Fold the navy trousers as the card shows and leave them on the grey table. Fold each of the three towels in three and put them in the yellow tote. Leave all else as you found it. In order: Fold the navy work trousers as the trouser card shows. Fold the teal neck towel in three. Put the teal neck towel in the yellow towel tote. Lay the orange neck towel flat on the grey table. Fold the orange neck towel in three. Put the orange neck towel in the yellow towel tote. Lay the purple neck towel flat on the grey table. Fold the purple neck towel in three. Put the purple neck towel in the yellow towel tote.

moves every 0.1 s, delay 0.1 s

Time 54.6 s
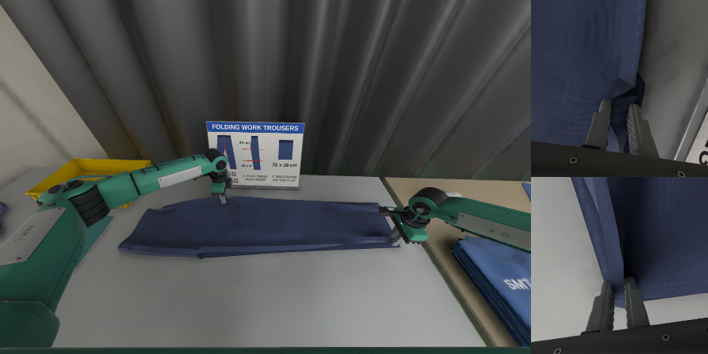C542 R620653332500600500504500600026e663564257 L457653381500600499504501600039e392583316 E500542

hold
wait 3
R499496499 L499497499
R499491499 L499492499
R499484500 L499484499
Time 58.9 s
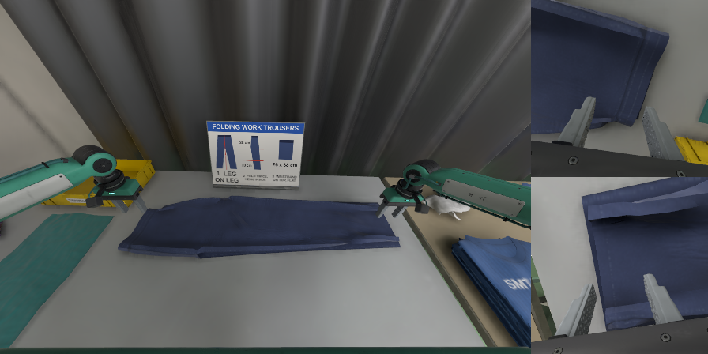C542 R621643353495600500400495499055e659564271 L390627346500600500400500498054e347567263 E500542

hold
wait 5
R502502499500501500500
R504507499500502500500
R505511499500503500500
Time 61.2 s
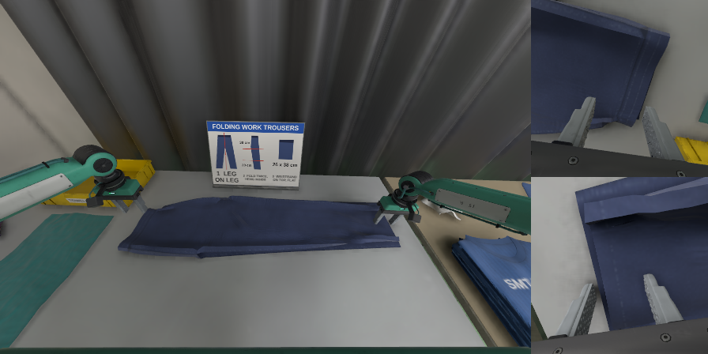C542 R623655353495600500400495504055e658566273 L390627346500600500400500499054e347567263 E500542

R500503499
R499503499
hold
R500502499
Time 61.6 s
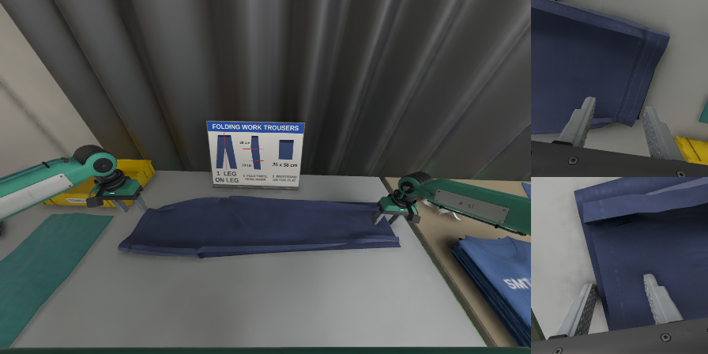C542 R623656354495600500400495504055e658566274 L390627346500600500400500499054e347567264 E500542

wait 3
R500503499
hold
hold
R499502499500500500494
R498502499
R499503499500500499493
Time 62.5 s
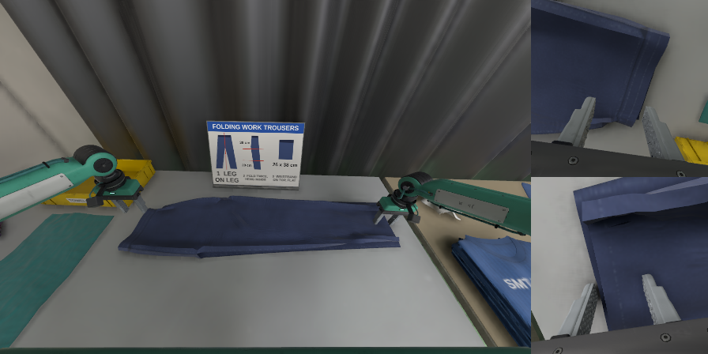C542 R623656354494600500400494504049e658566274 L390627346500600500400500499054e347567264 E500542

R498502499
R499503499500500499493
R498503499
R498503499499500500491
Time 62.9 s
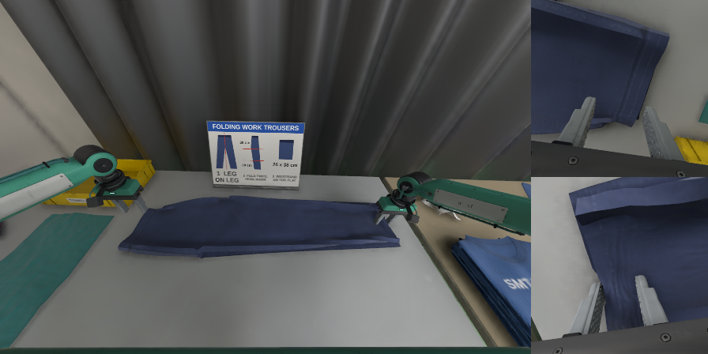C542 R622656354494600501400494504036e658566274 L390627346500600500400500499054e347567264 E500542

R497502499
R498503499500500499493
R497503499
R498503499500500500492
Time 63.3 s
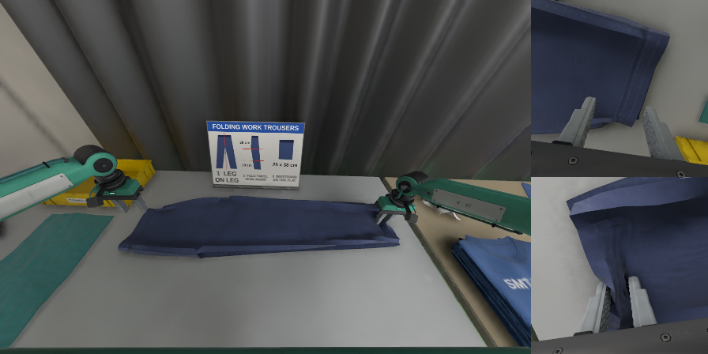C542 R621656354495600500400495504021e658566275 L390627346500600500400500499054e347567264 E500542

R498503499
R499503499500500500494
R498502499
R497503499500500500494
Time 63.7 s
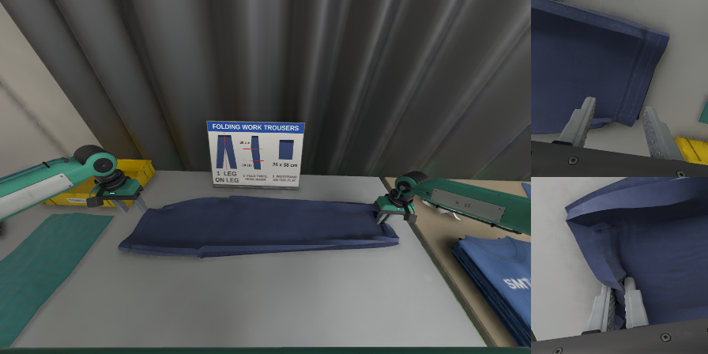C542 R620655354494600500400494504012e658566275 L390627346500600500400500499054e347567264 E500542

R497503499500500500494
R497504499
R498503499
hold
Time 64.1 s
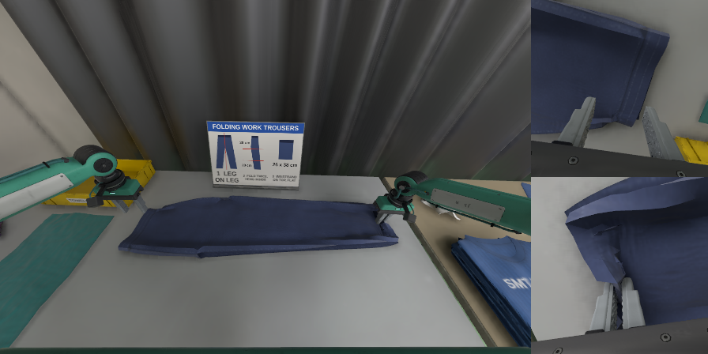C542 R620655354495600500400495504007e658566275 L390627346500600500400500499054e347567264 E500542

hold
R499503500
hold
R499503500
hold
R499503499
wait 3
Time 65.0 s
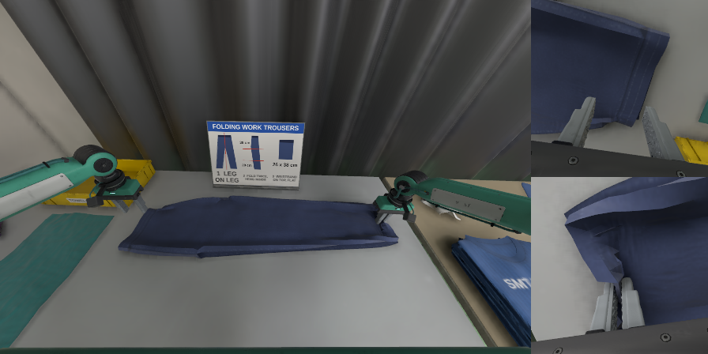C542 R619655354495600500400495504007e658566275 L390627346500600500400500499054e347567264 E500542

R498500500
R497497500
R494493499
R490488499500501500500
R487483499500501499490
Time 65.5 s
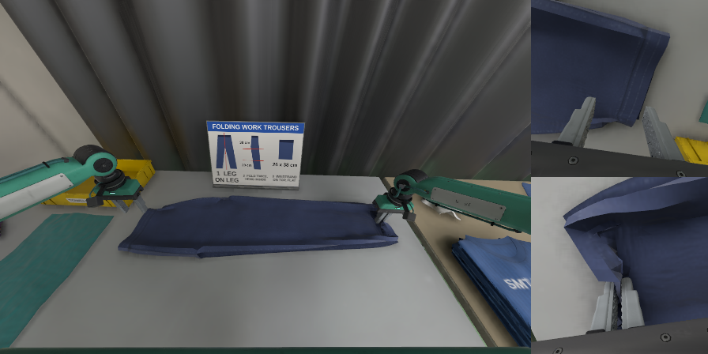C542 R617652354495600500400495505006e657566275 L390627346500600500400500499054e347567263 E500542

R485480499500500499500
R485479499500499499500
R484480499500499499500
R484480499
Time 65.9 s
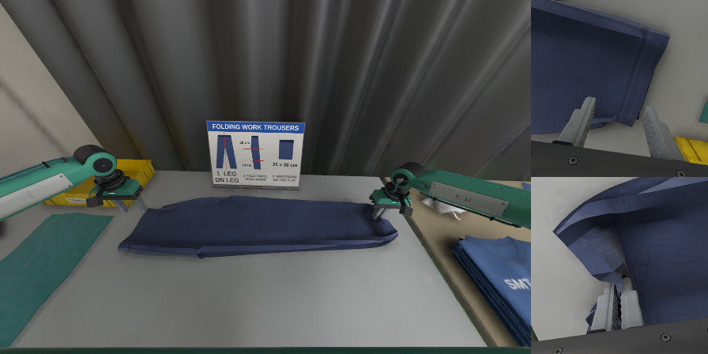C542 R611644354496600500400496504005e657564276 L390627346500600500400500499054e347567263 E500542

R483481499500500499500
R482481499500499499500
R482482499500499499500
R482482499
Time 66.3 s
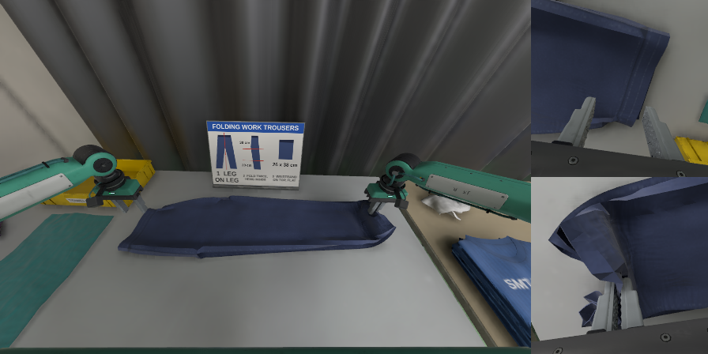C542 R604636354498600500400498503005e656562279 L390627346500600500400500499054e347567263 E500542

R481482499500500499500e494492512
R480483499
R480484499500499499500
R482486499
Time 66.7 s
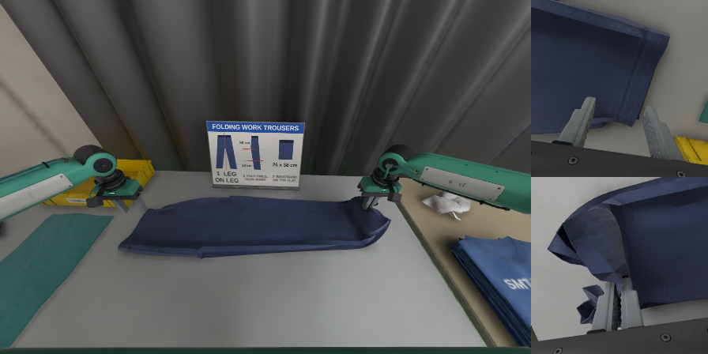C542 R595629354499600500400499503005e653559283 L390627346500600500400500499054e347567263 E500542

R485488499
R489492499 L500499499
R493495499500500499500
hold
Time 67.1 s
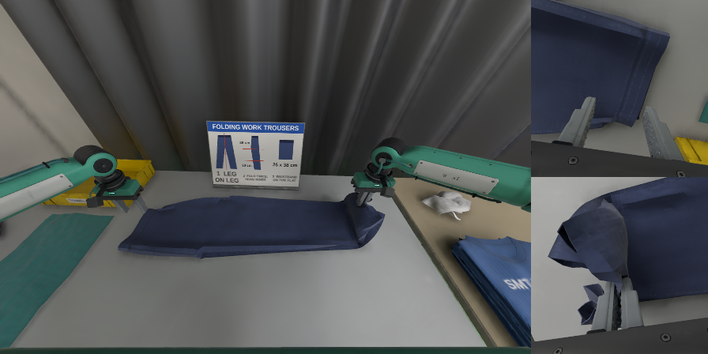C542 R589625353499600500400499502005e652558286 L390627346500600500400500499054e347567263 E500542

hold
hold
R500499499
R500499499
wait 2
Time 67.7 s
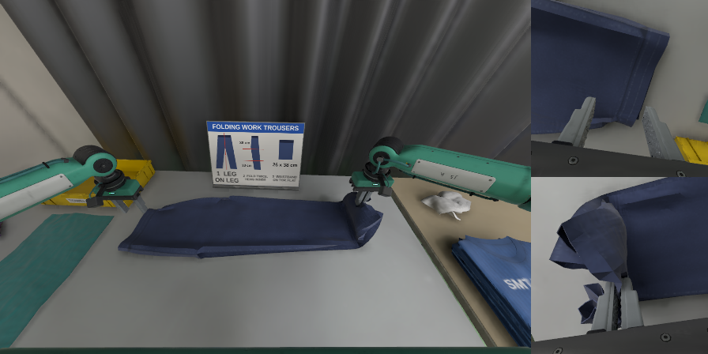C542 R589625354500600500400500502005e651558286 L390627346500600500400500499054e347567263 E500542

hold
R499496499
R497493499
R495491499500499499500
R493489499500499498500
R491485499
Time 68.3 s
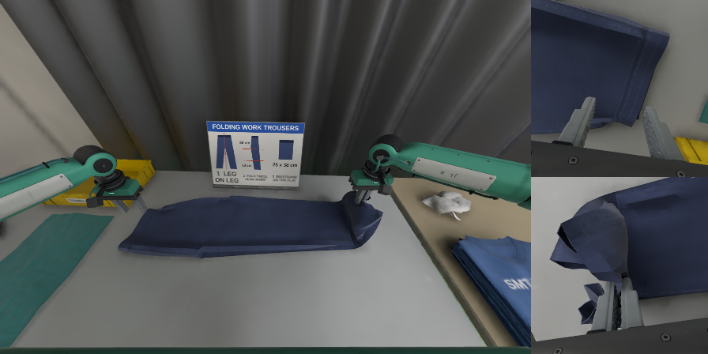C542 R587622353502600499400502502005e650557288 L390627346500600500400500499054e347567263 E500542

R488482499501500498500
R486479499501499497500
R483478498500499497500
R481477499500499497500e486487517
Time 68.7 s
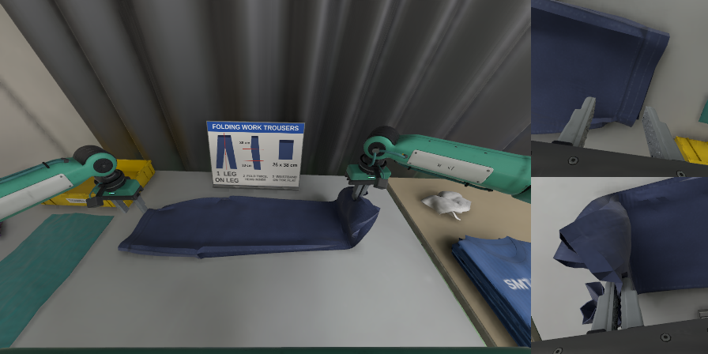C542 R582615353505600500400505501005e647554292 L390627346500600500400500499054e347567263 E500542

R479478499500499496500
R477479499500499496500
R476481498500499496500
R476484498500499496500
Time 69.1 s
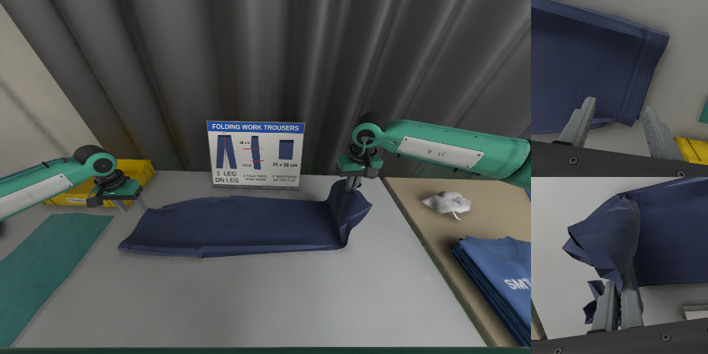C542 R572606353510599500401510500005e641548300 L390627346500600500400500499054e347567263 E500542

R475488498500499496500
R475492499500499495500
R475496499501499495500
R475501499501500495500
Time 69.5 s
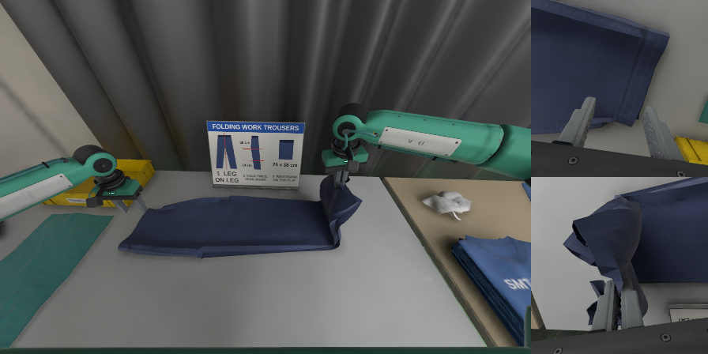C542 R561601353517599500401517498005e631545308 L390627346500600500400500499054e347567263 E500542

R474504498500500494500e470493522
R473508498500500493500
R472511498500500494500
R472514499500500494500
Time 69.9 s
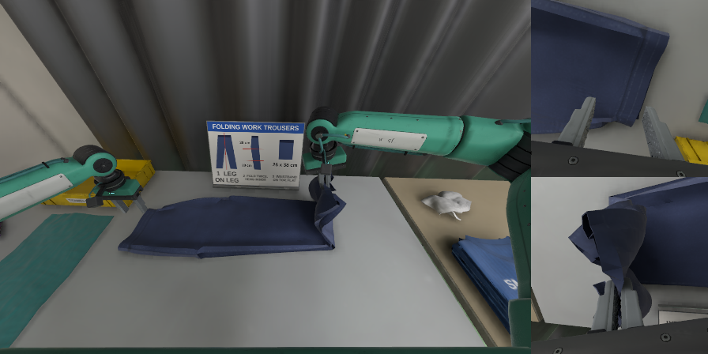C542 R549604353526597500403526499005e618544317 L390627346500600500400500499054e347567263 E500542

R473515499501499494500
R473516498501499494500
R473517498501500494500
R474518499500500493500e459496515
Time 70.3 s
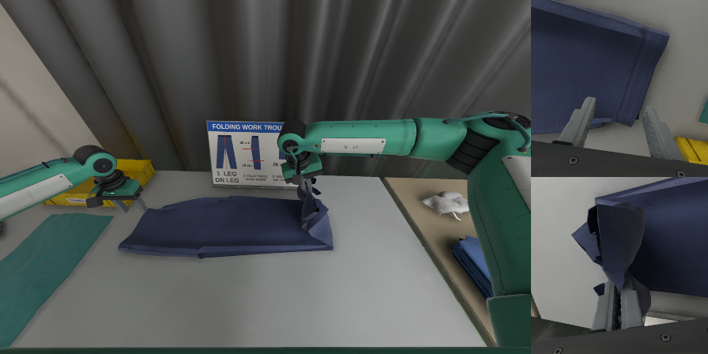C542 R536612353536593501407536498005e603546325 L390627346500600500400500499054e347567263 E500542

R475517499500500494500e457492513
R476516499501500495500
R477517498501500495500
R479518498500500495500
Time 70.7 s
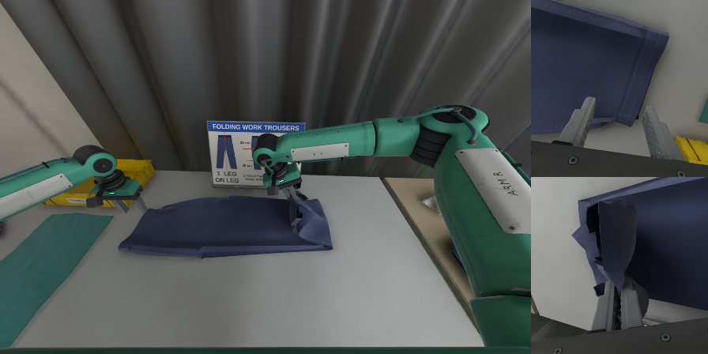C542 R526619353543590501410543499005e587546330 L390627346500600500400500499054e347567263 E500542

R478519498500500496500
R478520499500499496500
R479520499501499495500
R480521499501500495500
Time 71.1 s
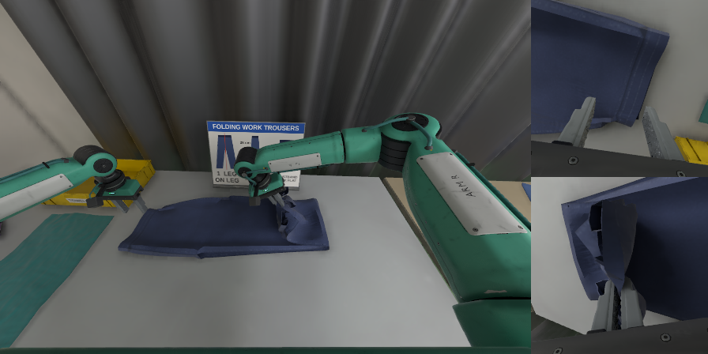C542 R515629353551586501414551498005e573552332 L390627346500600500400500499054e347567263 E500542

R480522498500500496500
R481522498500500496500
R482522498501500496500
R484520499501500497500
